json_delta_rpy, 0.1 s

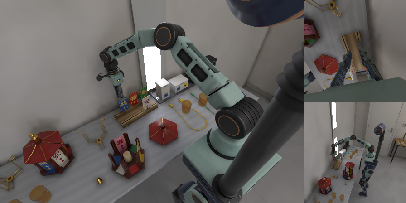R 632 195 191, -1 1 -100, 100 7 -1, 30. Base. Camera -113 389 873, 61 -34 -71, -54 -84 -7

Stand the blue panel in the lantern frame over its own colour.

{"arm": {"position": {"x": 8.5, "y": -4.1, "z": -2.9}, "rotation": {"roll": 0.0, "pitch": 0.0, "yaw": 0.6}}}
